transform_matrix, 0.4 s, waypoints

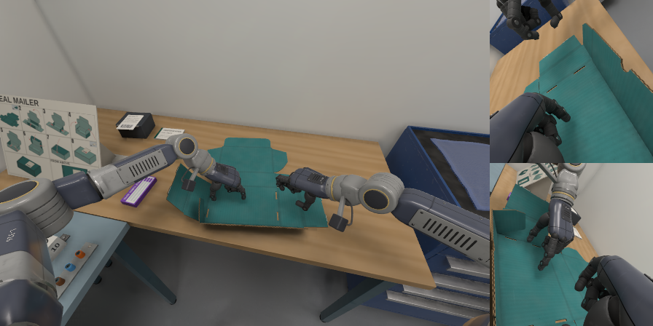R 465 -130 102, 22 26 -94, 60 72 34, 28, tips 16 17 107, 16 77 107, 6 43 74, -10 40 66, -21 39 60. L 512 50 37, -1 0 -100, -3 100 0, 56, tips 16 1 124, 15 -95 125, 6 -44 75, -10 -40 66, -22 -39 60. Base. Camera 115 -1 586, 71 0 -70, -1 -100 0
right matrix: -0.768 0.601 0.222 0.465 0.640 0.723 0.260 -0.130 -0.005 0.342 -0.940 0.102; gripper: 0.028; thumb: 0.016 0.017 0.107; index: 0.016 0.077 0.107; middle: 0.006 0.043 0.074; ring: -0.010 0.040 0.066; little: -0.021 0.039 0.060
left matrix: -0.999 -0.032 -0.005 0.512 -0.032 0.999 0.002 0.050 0.005 0.002 -1.000 0.037; gripper: 0.056; thumb: 0.016 0.001 0.124; index: 0.015 -0.095 0.125; middle: 0.006 -0.044 0.075; ring: -0.010 -0.040 0.066; little: -0.022 -0.039 0.060
base: 0.000 0.000 0.000

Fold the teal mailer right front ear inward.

right matrix: -0.801 0.540 0.258 0.414 0.599 0.718 0.356 -0.136 0.007 0.439 -0.898 0.084; gripper: 0.030; thumb: 0.016 0.016 0.107; index: 0.016 0.077 0.108; middle: 0.006 0.044 0.074; little: -0.021 0.040 0.059
left matrix: -0.999 -0.033 -0.002 0.512 -0.033 0.999 0.001 0.050 0.002 0.001 -1.000 0.008; thumb: 0.016 0.002 0.124; little: -0.021 -0.039 0.060
